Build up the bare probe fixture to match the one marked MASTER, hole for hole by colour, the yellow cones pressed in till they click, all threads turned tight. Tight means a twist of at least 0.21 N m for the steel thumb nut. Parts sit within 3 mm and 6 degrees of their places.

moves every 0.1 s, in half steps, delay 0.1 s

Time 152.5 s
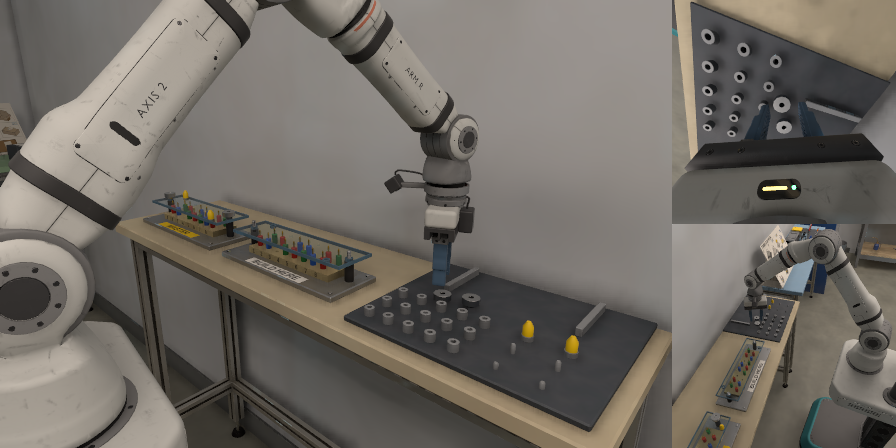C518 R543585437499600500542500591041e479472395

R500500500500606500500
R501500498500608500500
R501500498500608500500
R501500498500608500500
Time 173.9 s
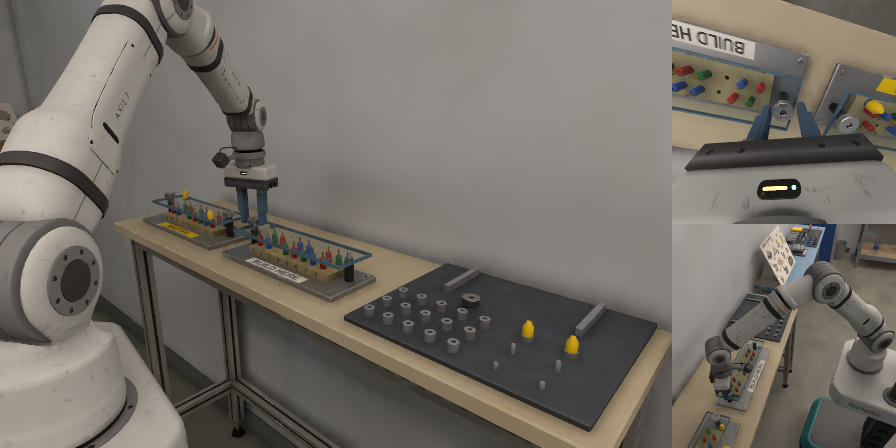C518 R453581509500600500410500544037e437476429

R501500498500502500463
hold
hold
hold
R500500500500508500500
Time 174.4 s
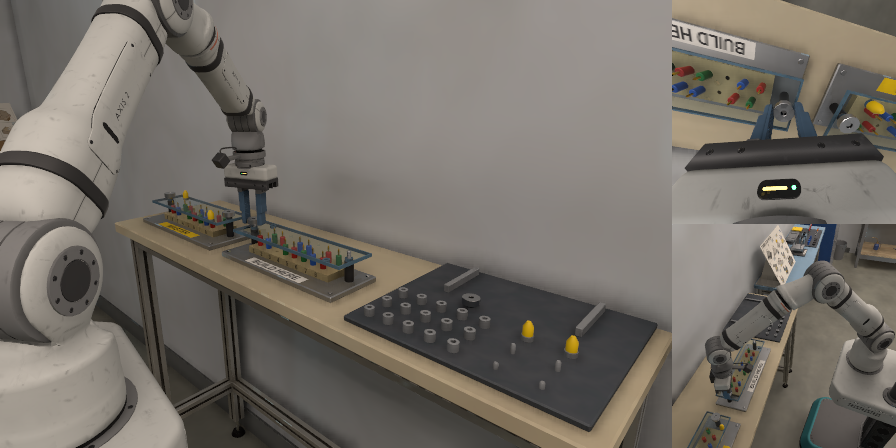C518 R453581508500600500410500544029e437476428

R500500500500548500500
R500500500502594501500
R500500500502614501500
R498500499499618502500
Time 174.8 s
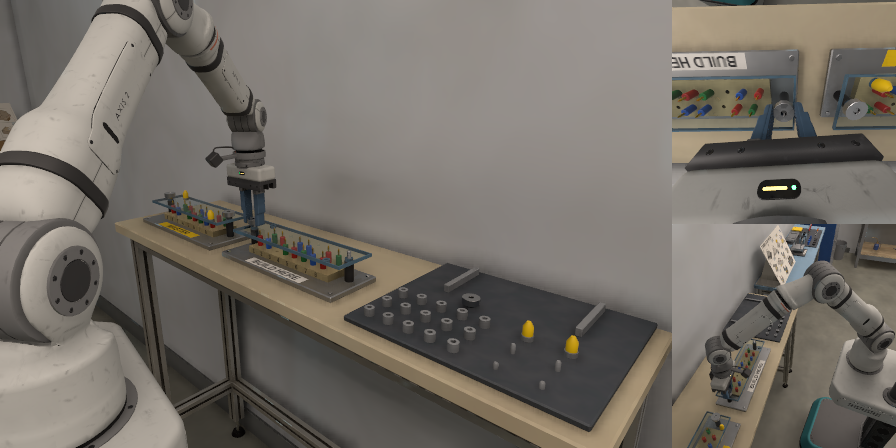C518 R453581508500600500432500573029e437476428

R498500501499618502500
R498500501502618501500
R498500501502618501500
R498500501500618500500
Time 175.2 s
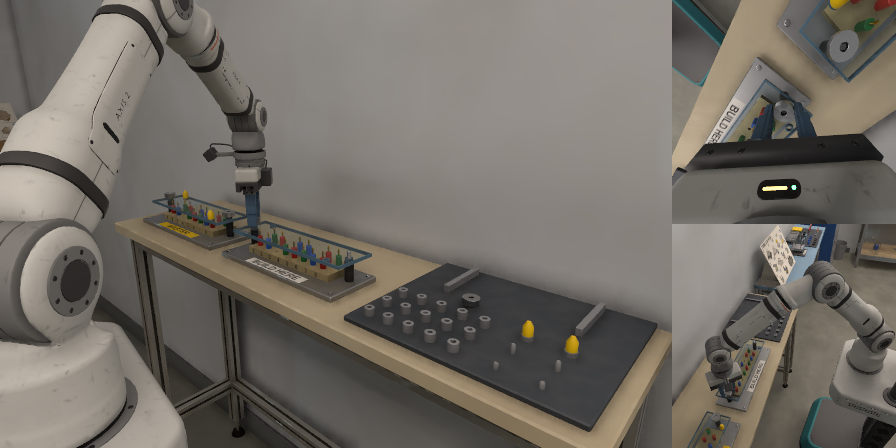C518 R453581508500600500513500599029e437476428

R499500502500618500500
R499500502502620501500
R499500502502620501500
R499500502502618501500
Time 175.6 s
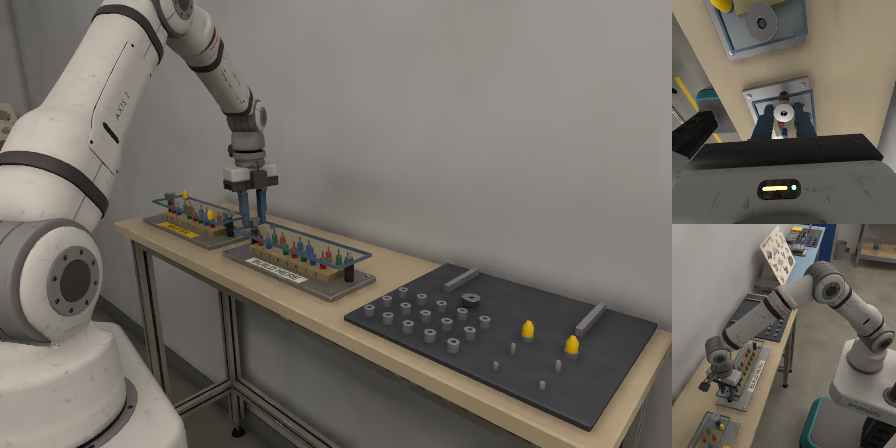C518 R453581508500600500585500553029e437476428

R499500502502618501500
R499500502502618501500
R499500502500618500500
R499500502500618500500
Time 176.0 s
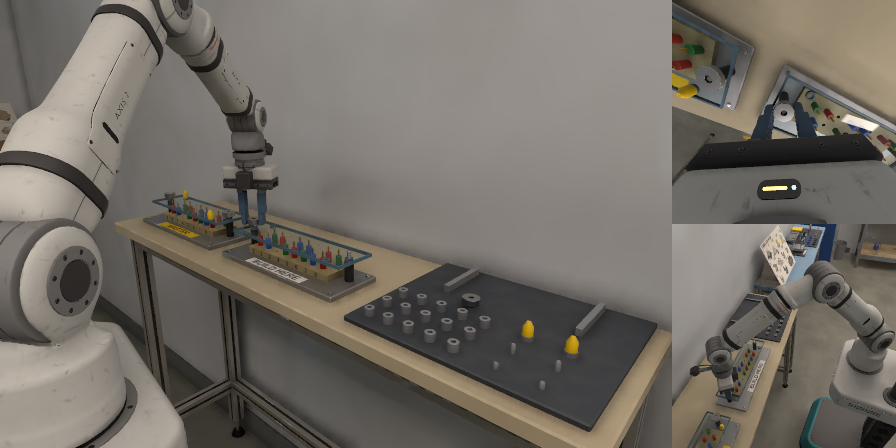C518 R453581508500600500595500468029e437476428

R499500502502618501500
R499500502502618501500
R499500502502620501500
R499500502502620501500
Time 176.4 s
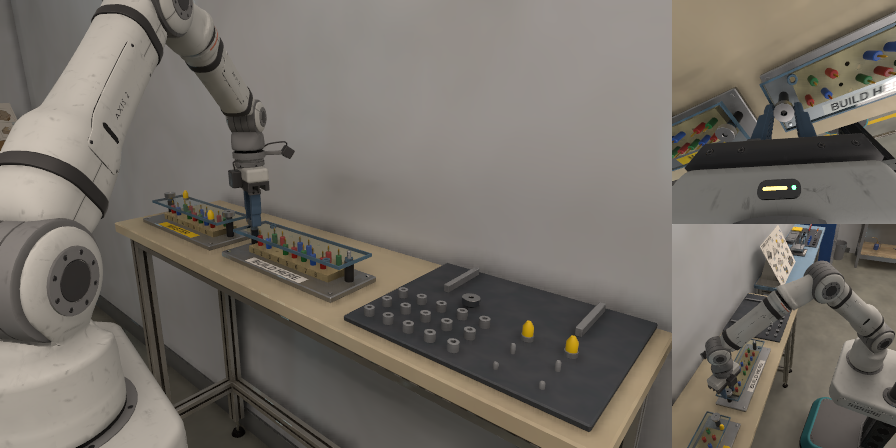C518 R453581508500600500535500406029e437476428

R499500502502618501500
R499500502502618501500
R500500500502618501500
R500500500502618501500
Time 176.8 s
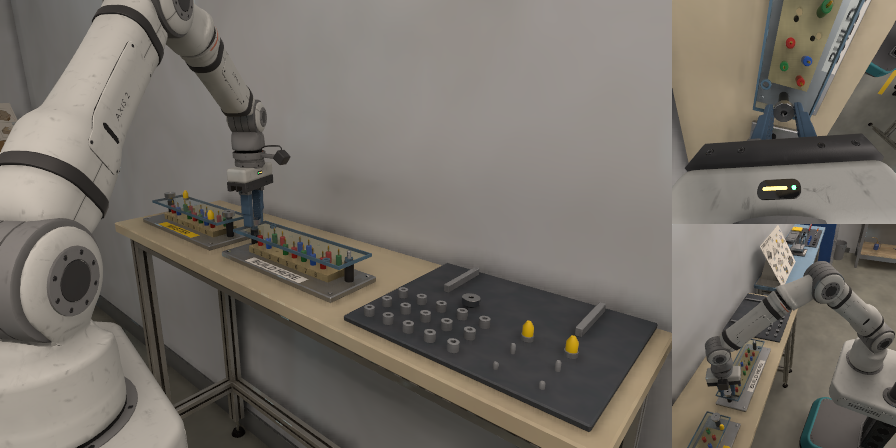C518 R453581508500600499449499414029e437477429

R500500500500618500500
R500500500500610500500
R500500500500570500500
R500500500500526500500
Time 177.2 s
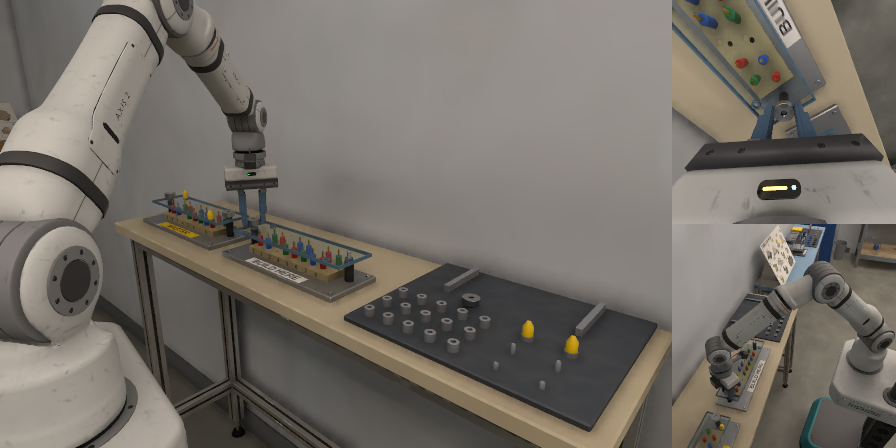C518 R453581508500600500402500482029e437477429

hold
hold
R500500500500500500510
R500500500500500500508
hold
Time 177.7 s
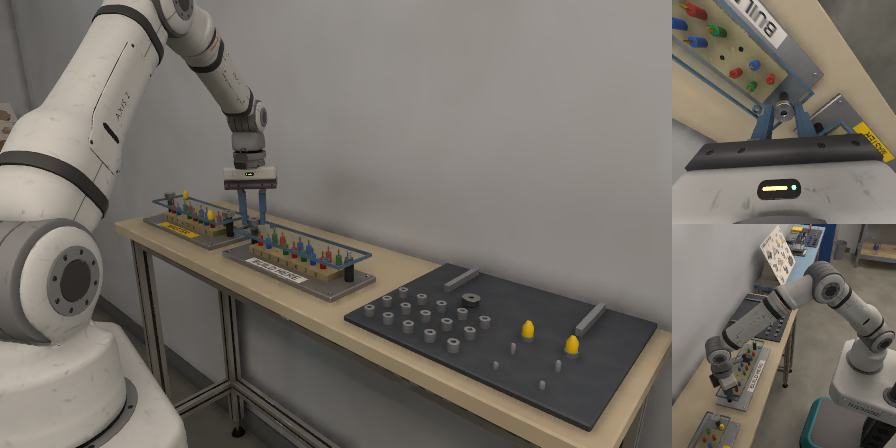C518 R453581508500600500400500494029e437477429

hold
R500500500500492500500
R500498500500450500500
R500498500500406500500
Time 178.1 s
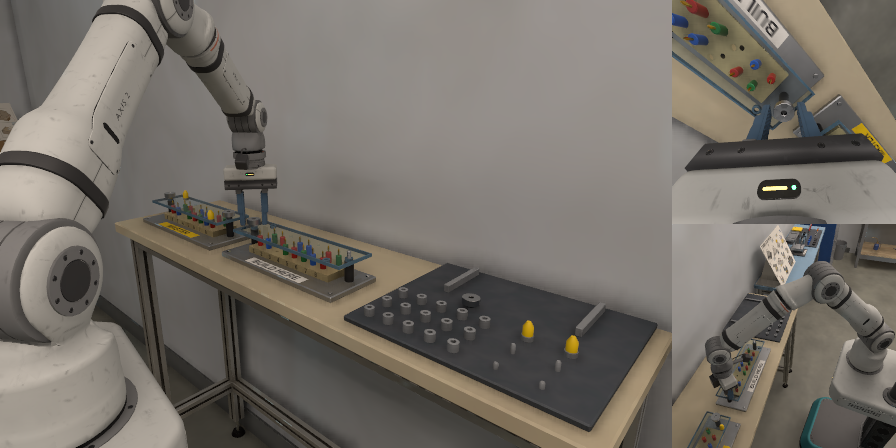C518 R453581508500600500401500487037e437477429

R500500500500386500500
R500500500500382500500
R500500500500382500500
R500500500500382500500
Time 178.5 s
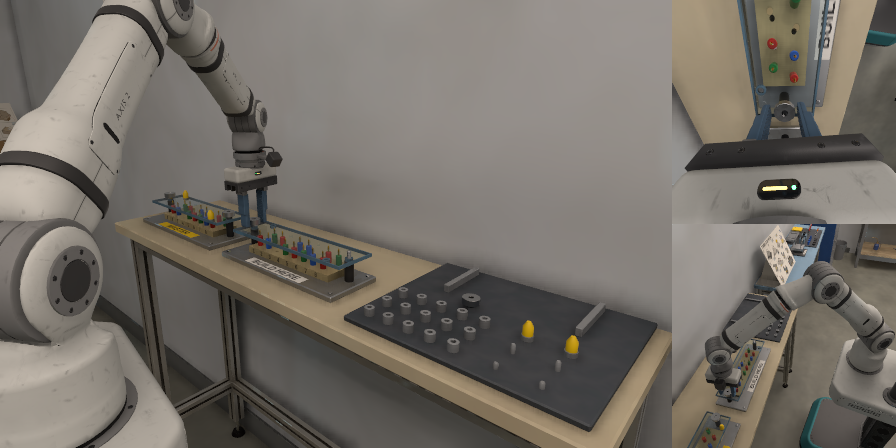C518 R453581509500600500444500417037e437477429

R498500499500382500500
R498500499500382500500
R501498498500382500500
R501498498500382500500
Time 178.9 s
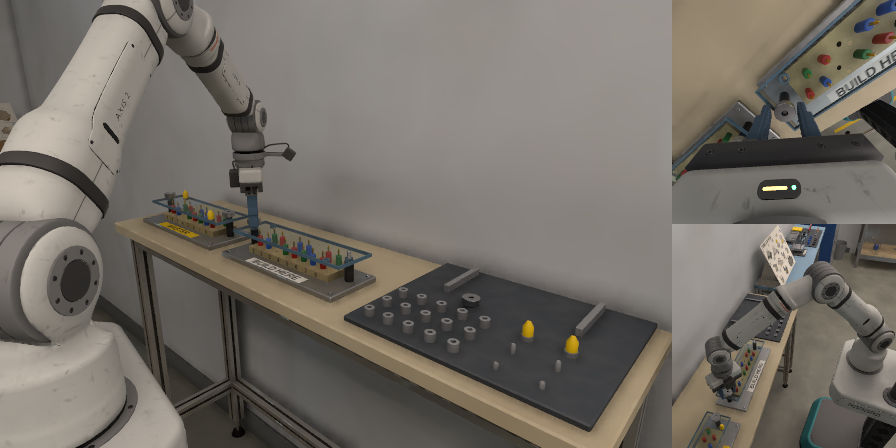C518 R453581508500600500528500404037e437477429

R500500500500382500500
R500500500500382500500
R500500500500382500500
R500500500500382500500
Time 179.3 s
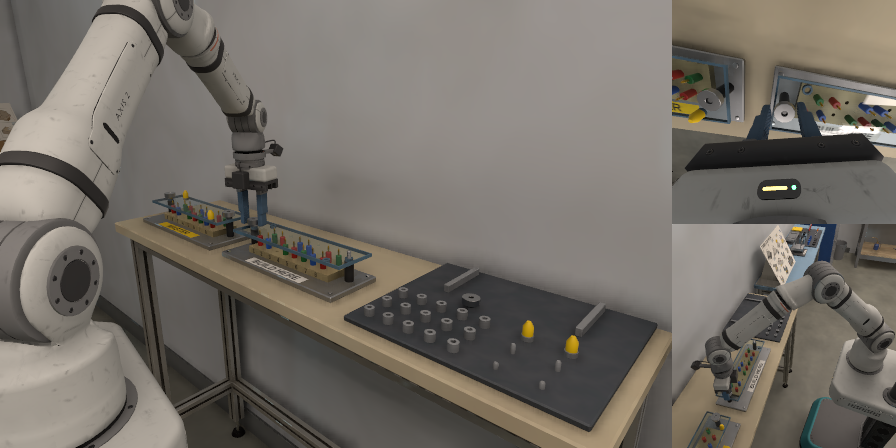C518 R453581508499600500592500461037e437477429

R500500500501382498500
R500500500501382498500
R500498500500382500500
R500498500500382500500
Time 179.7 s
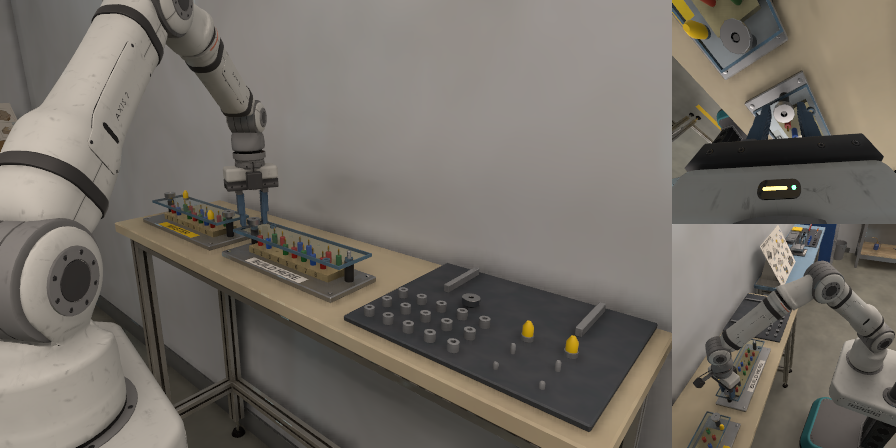C518 R453581508500600500588500547037e437476428

R500500500500382500500
R500500500500380500500
R500500500500380500500
R500500500501382498500
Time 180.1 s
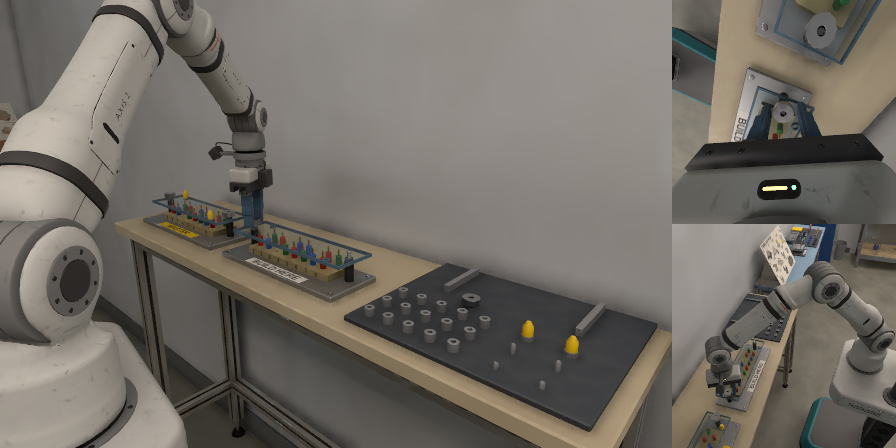C518 R453581509499600500519500598037e437477429

R500500500501382498500
R500498500500382500500
R500500500500382500500
R501500498500390500500
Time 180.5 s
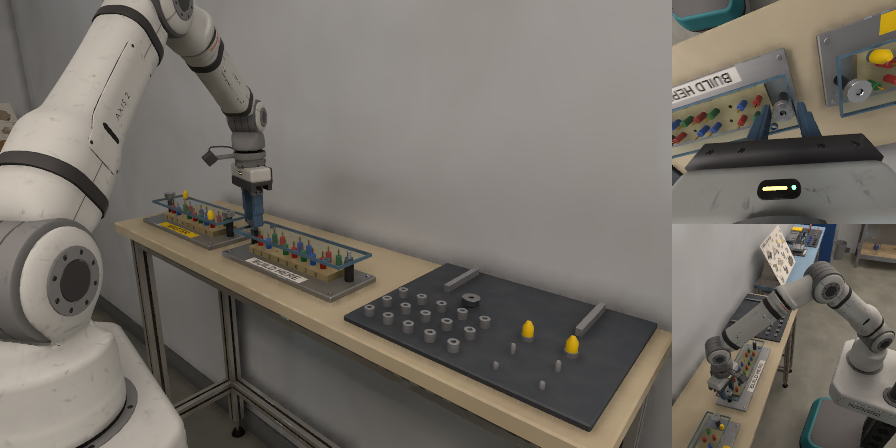C518 R453581509500600500436500577037e437477429

R499500498500432500500
R500498500500476500500
hold
hold
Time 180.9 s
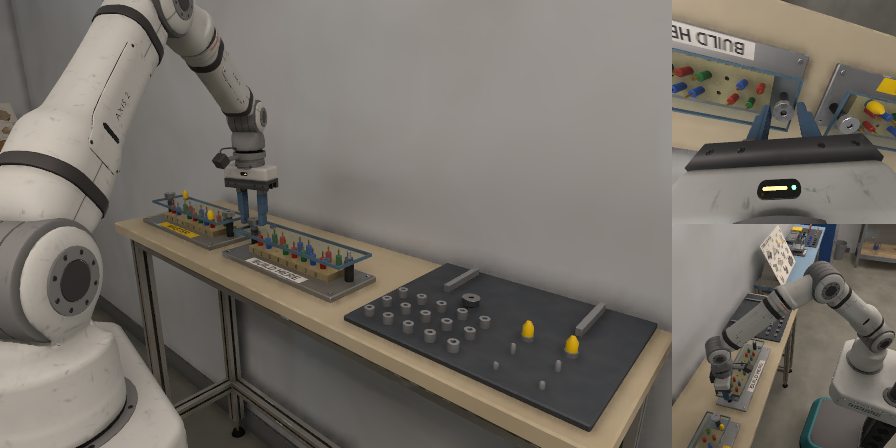C518 R453581508500600500410500544037e437477429

R500500500500500500463
hold
hold
R498500499
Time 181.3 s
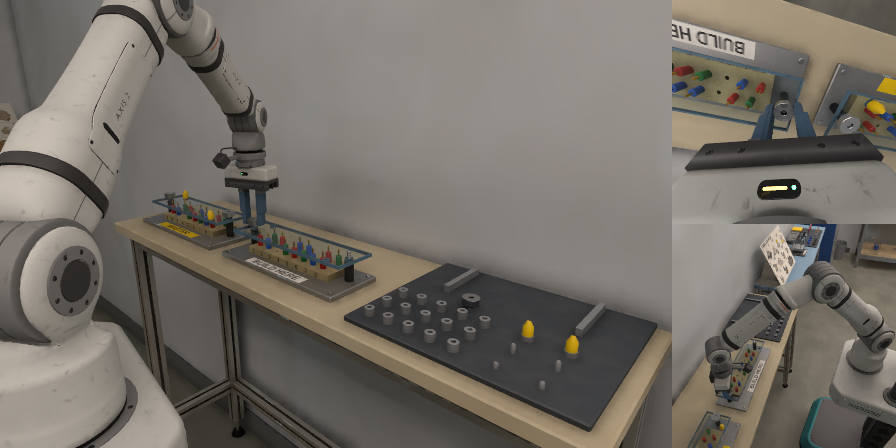C518 R453581508500600500410500544028e437477429

R498500499500508500500
R498500499500550500500
R498500499500594500500
R498500499500614500500
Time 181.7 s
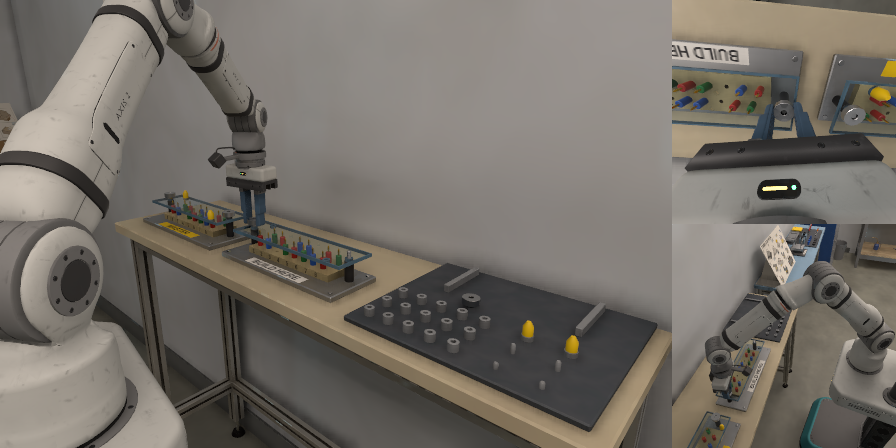C518 R453581508500600500424500565027e437477429

R498500499500618500500
R498500499500620500500
R498500501500620500500
R498500501502620501500
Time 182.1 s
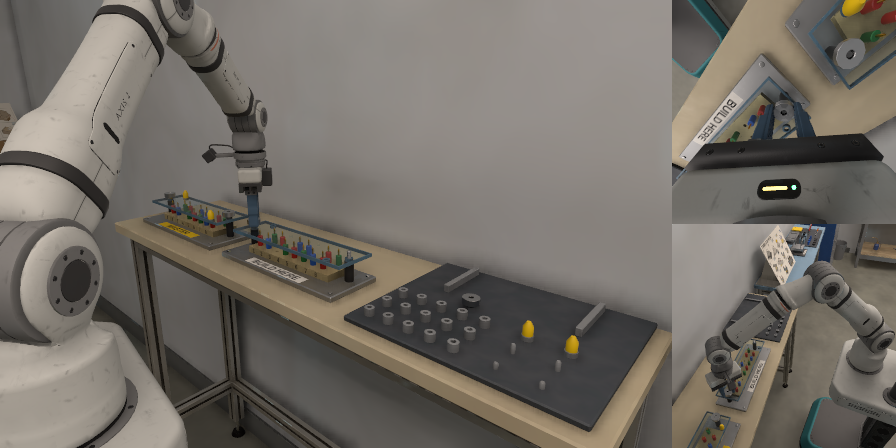C518 R453581508500600500501500600027e437477429

R498500501502620501500
R498500501502620501500
R497500503502620501500
R497500503502620501500
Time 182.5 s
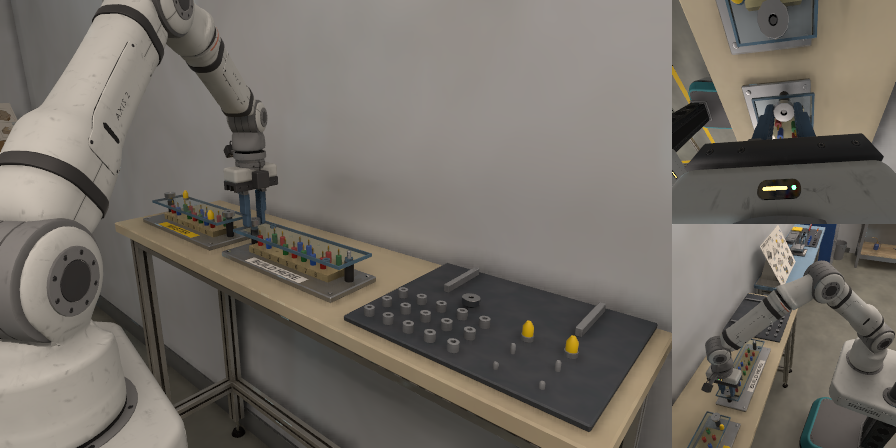C518 R453581508500600500578500562027e437476428

R499500504502620501500
R499500504502618501500
R499500504502618501500
R499500504500620500500
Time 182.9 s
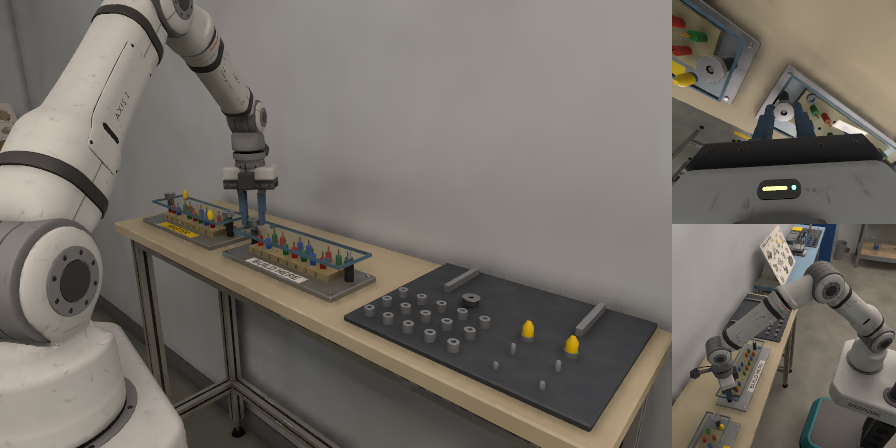C518 R453581508500600500598500479027e437477429

R501500504500620500500
R501500502502620501500
R501500502502620501500
R501500502500620500500
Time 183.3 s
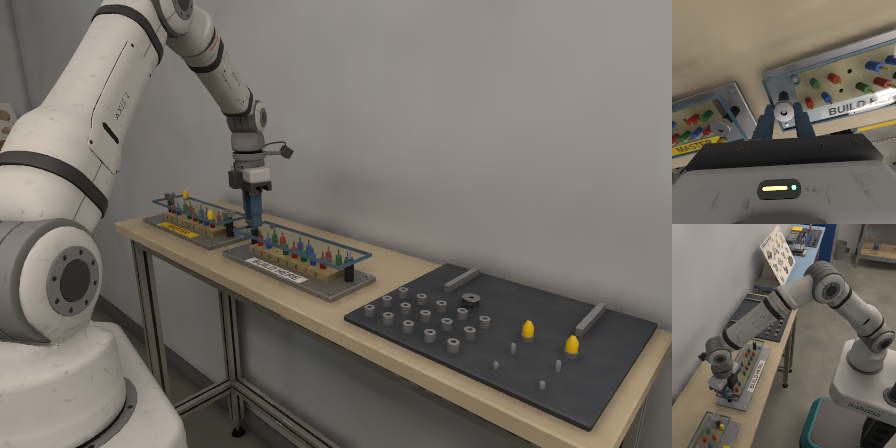C518 R453581508500600500545500411027e437477429

R501500502500620500500
R501500502500620500500
R502500501500618500500
R502500501500618500500
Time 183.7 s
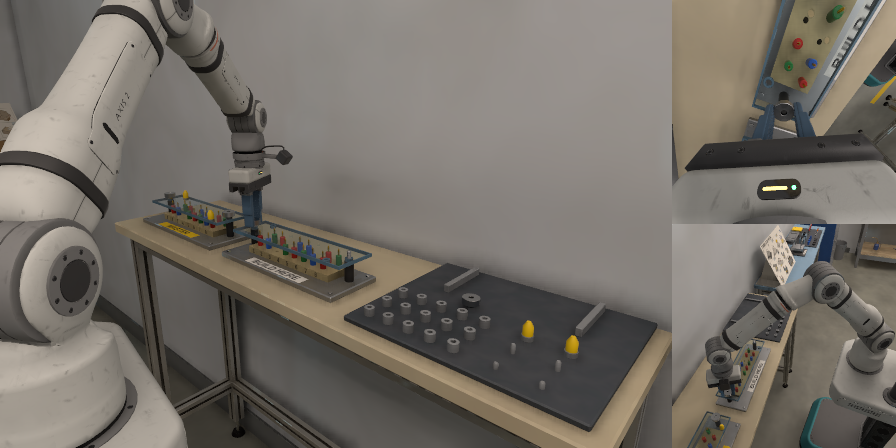C518 R453582508500600500459499409027e437477429

R502500501500618500500
R502500501500618500500
R500500500500610500500
R500500500500570500500
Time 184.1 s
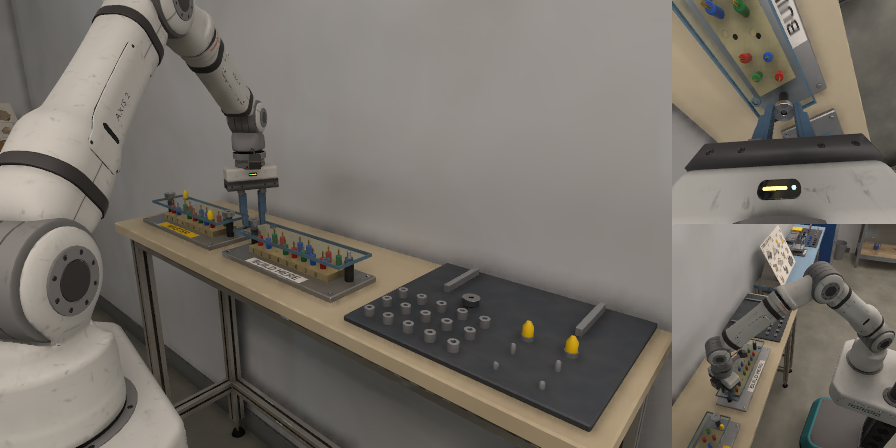C518 R453582509500600500404500473027e437477429

R500500500500526500500
hold
hold
R500500500500500500510
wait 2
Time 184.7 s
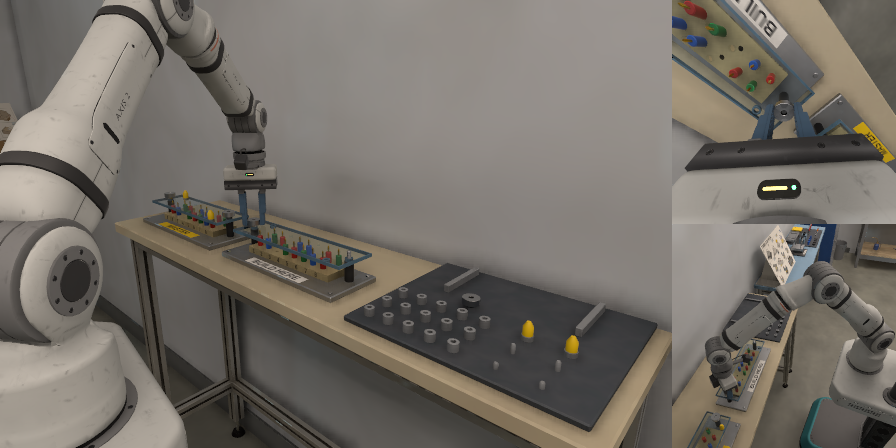C518 R453582509500600500400500494027e437477429

hold
R500500500500492500500
R501500498500456500500
R501500498500418500500
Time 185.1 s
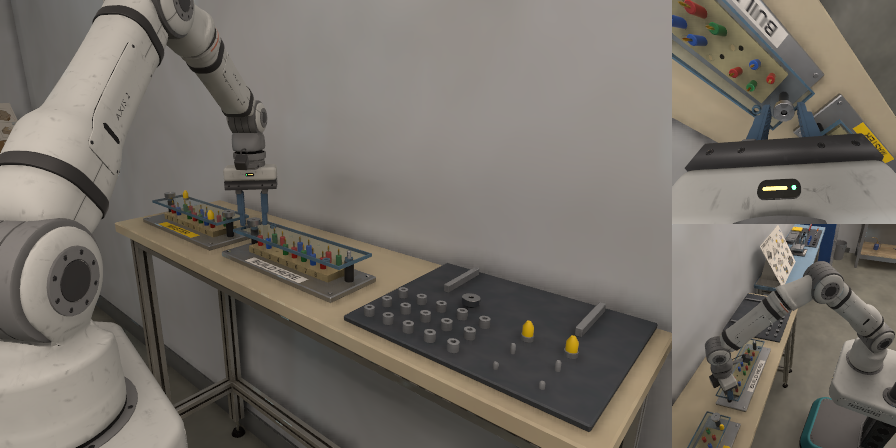C518 R453582509500600500400500491037e437477429

R500498500500400500500
R498498499500396500500
R498500499500394500500
R500500500500394500500
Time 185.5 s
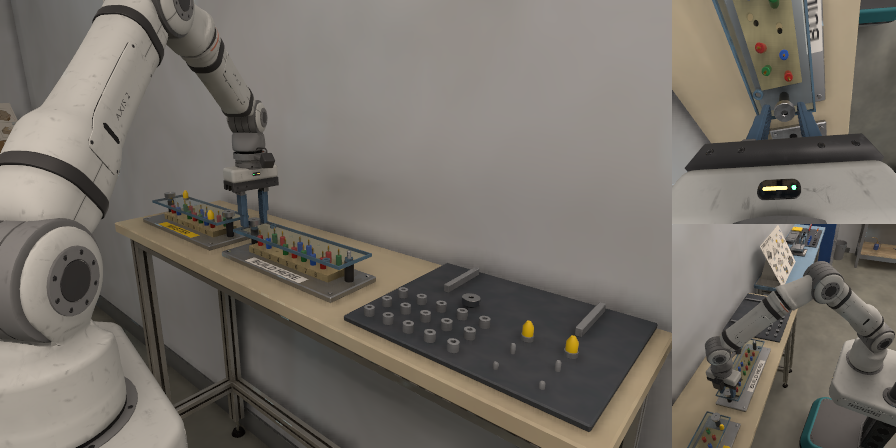C518 R453582508500600500428500430037e437477429

R500500500500396500500
R500500500500396500500
R500500500500396500500
R500500500500396500500
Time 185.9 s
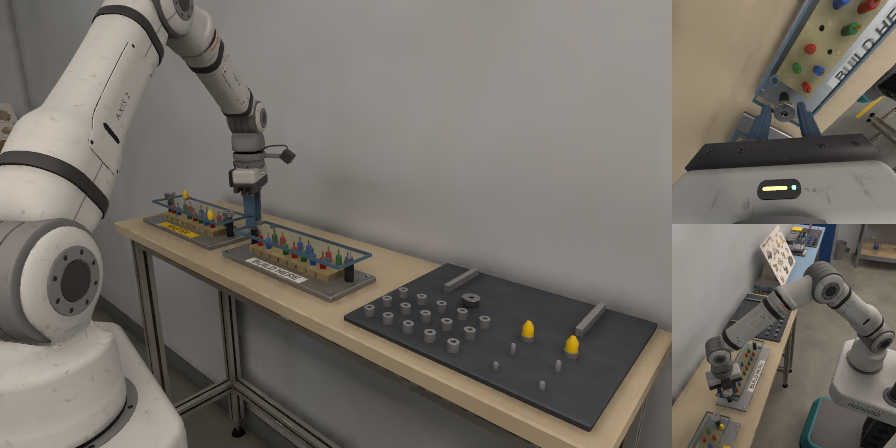C518 R453582508500600500499500400037e437477429

R500500500500394500500
R500498500500394500500
R500498500500396500500
R500500500500396500500
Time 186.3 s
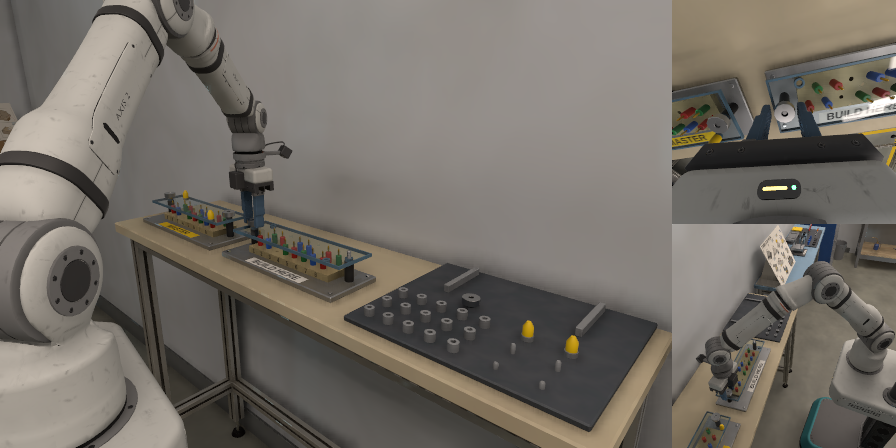C518 R453582508500600500570500429037e437477429

R500500500500396500500
R500500500501402498500
R501500498501438498500
R501500498500478500500
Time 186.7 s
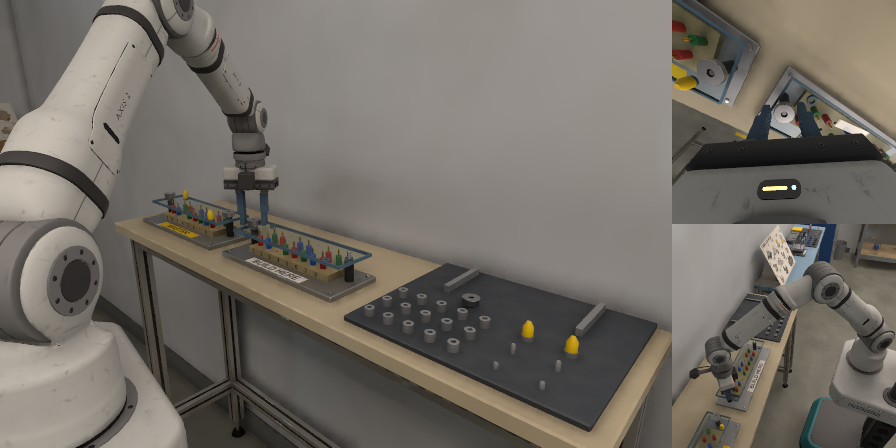C518 R453582509500600500600500497037e437477429

R500498500
hold
hold
hold
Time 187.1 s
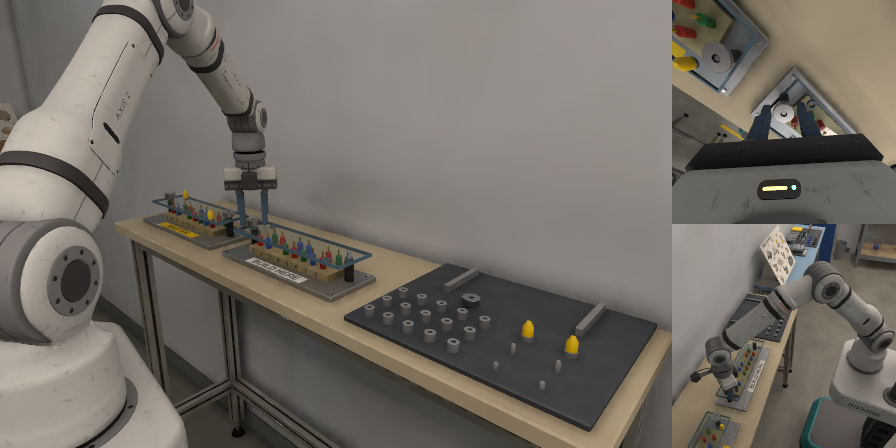C518 R453582508500600500600500507037e437477429

R500500500500500500463
hold
hold
hold
hold
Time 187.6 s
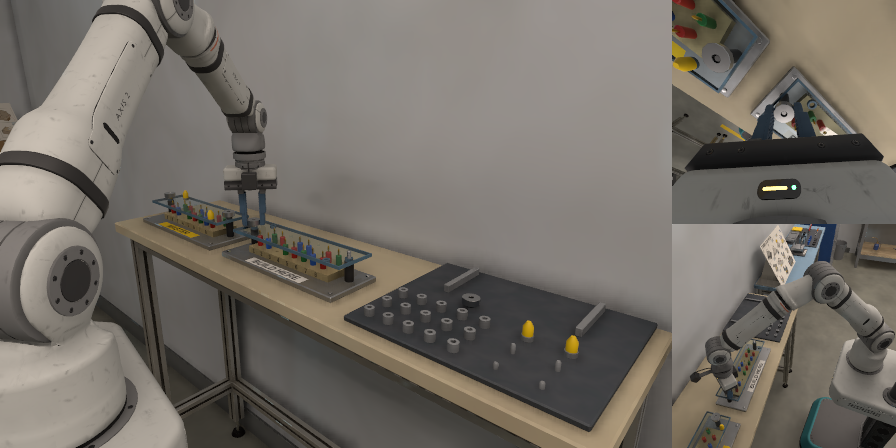C518 R453582508500600500600500507028e437477429

hold
R500500500500524500500
R500500500500566500500
R500500500500596500500
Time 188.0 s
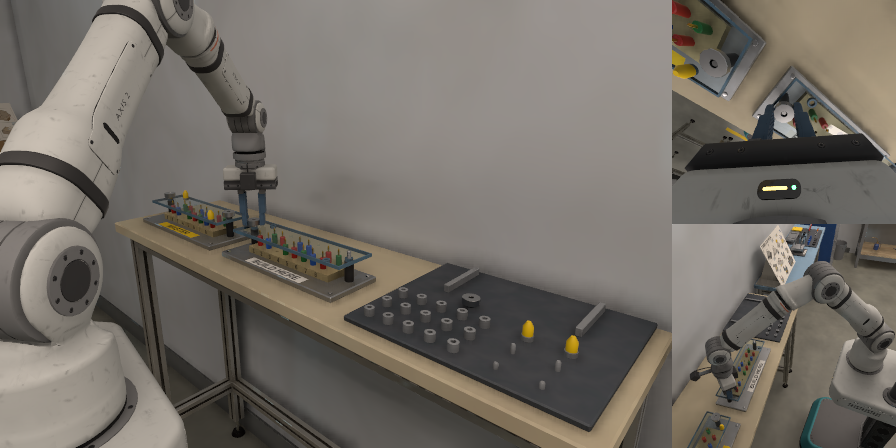C518 R453582508500600500600500493027e437477429

R500500500500604500500
R498500499500606500500
R498500499500606500500
R498500499500606500500
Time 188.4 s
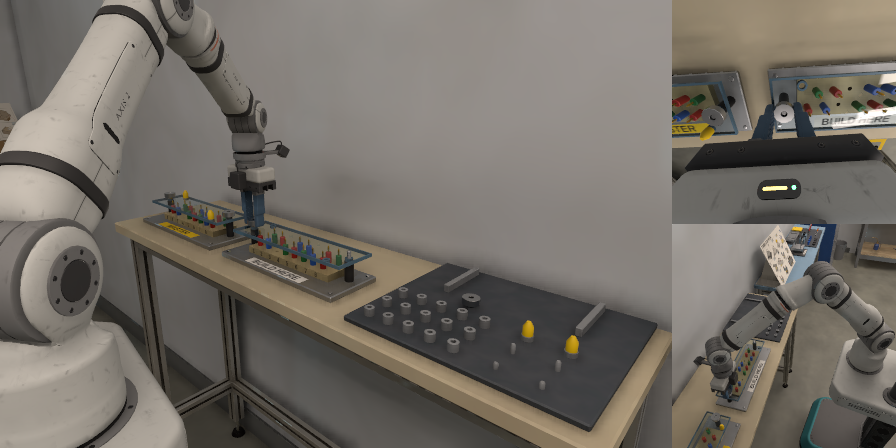C518 R453582508500600500566500425027e437477429

R498500499502606501500
R498500501502606501500
R498500501502606501500
R498500501502606501500
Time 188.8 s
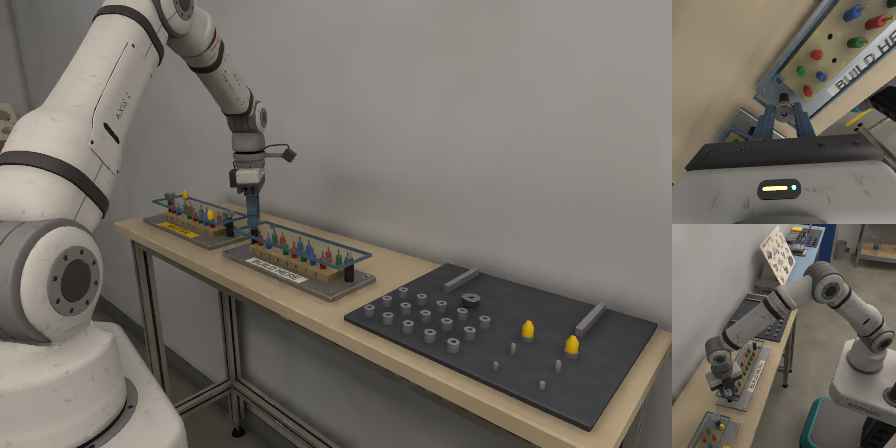C518 R453582508500600500493500400027e437477429

R498500501502606501500
R498500501502598501500
R498500501502582501500
R499500504502566501500
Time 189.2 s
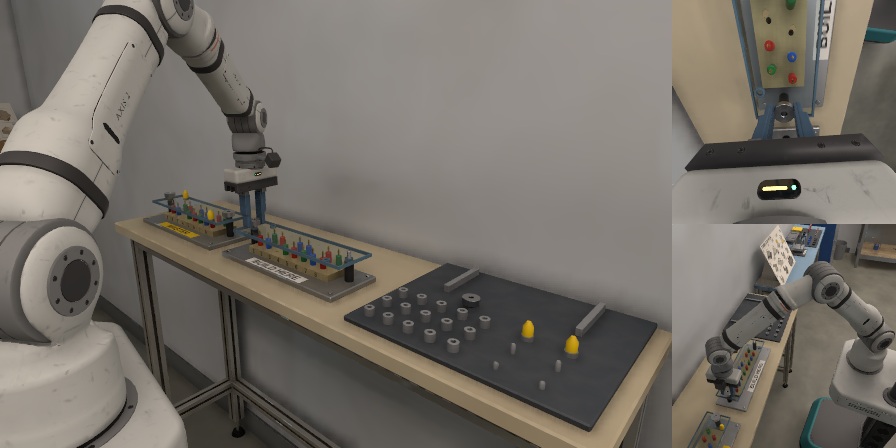C518 R453582508500600499427500431027e437477429

R499500504502554501500
R499500502502538501500
R500500500500518500500
R500500500
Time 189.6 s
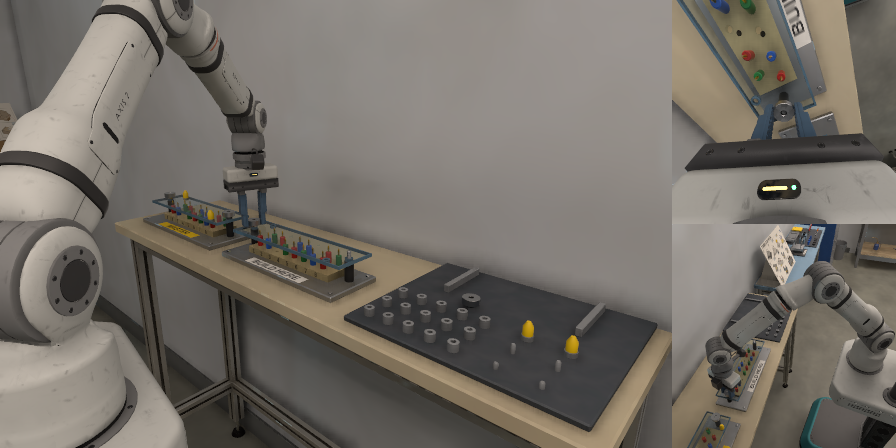C518 R453582508500600500409500458029e437477429

hold
hold
R500500500500502500512
hold
hold
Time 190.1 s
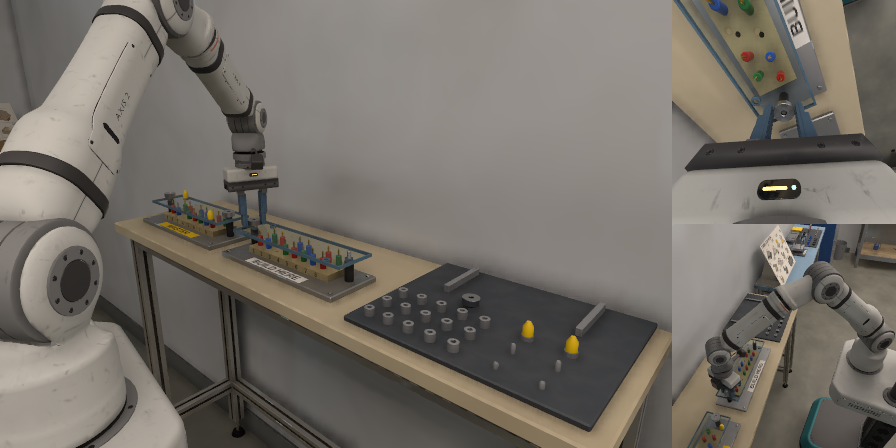C518 R453582508500600500409500459035e437477429

hold
R500484500
R500454500
R517438486
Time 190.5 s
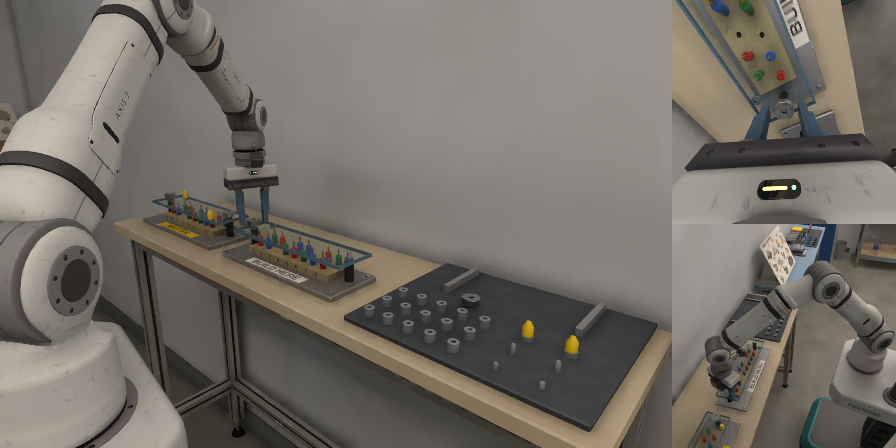C518 R453579509500600500409500459040e437476428

R545444464
R571464446500492500500
R583486435500480500500
R586498432500462500500
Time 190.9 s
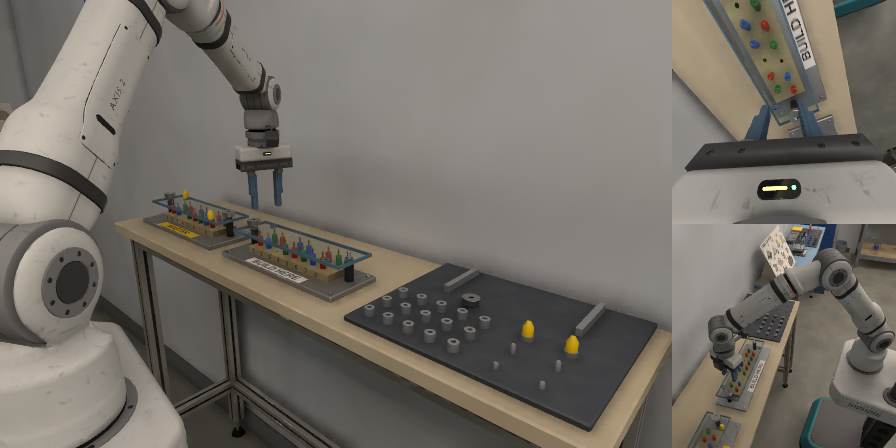C518 R464569500500600500411500455040e440470420

R588500431498446499500
R590498433498438499500
R588500433498434499500
R588500431500432500500
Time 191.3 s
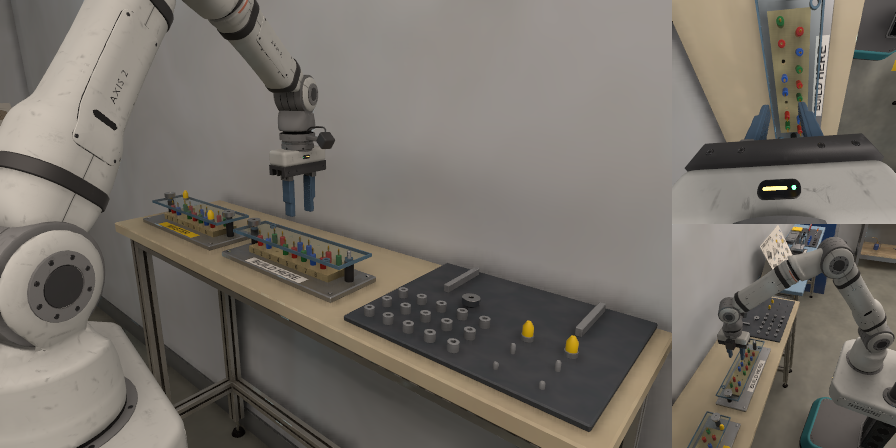C518 R481569487499600500431499428040e448466412

R588500431500432500500
R590500433499434498500
R590498433499434498500
R588498433500434500500
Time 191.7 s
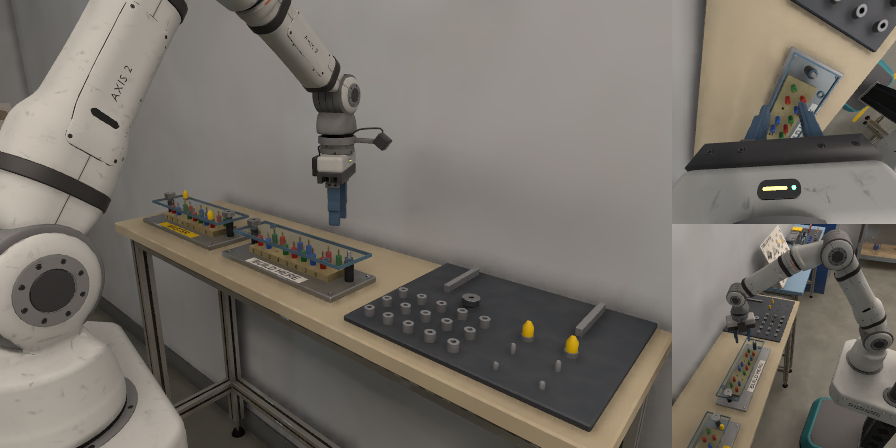C518 R503569471500600500480500402040e455464405

R588500431500434500500
R588500431499432498500
R588500433499432498500
R588500433498434499500
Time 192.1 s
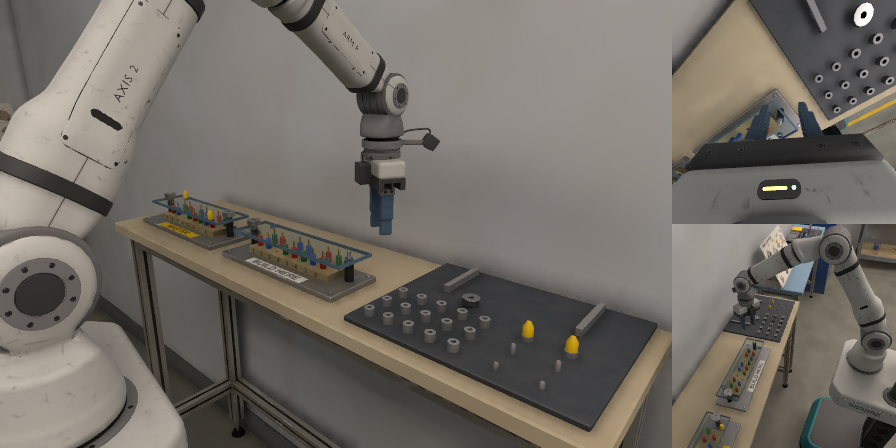C518 R522569456500600500530500405040e463464399

R590500433498434499500
R590500433500434500500
R588500431500434500500
R583512435499440498500
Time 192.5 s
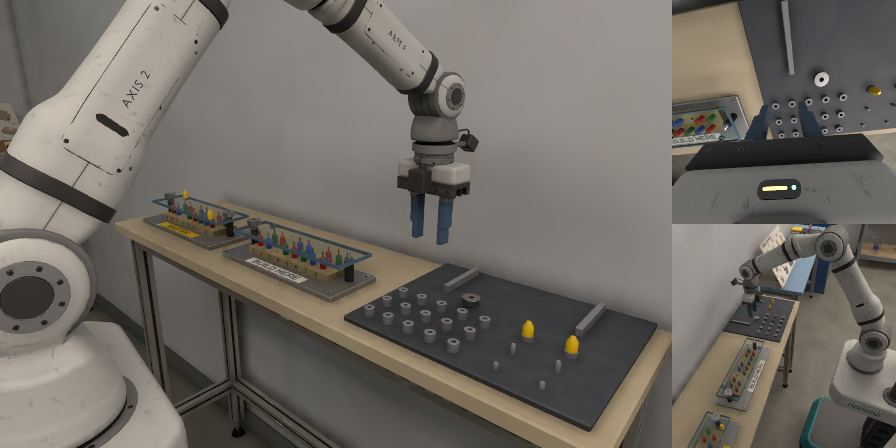C518 R541569441499600500572501430040e472467394

R571536446499454498500
R549556463500470500500
R522566484
R505554497
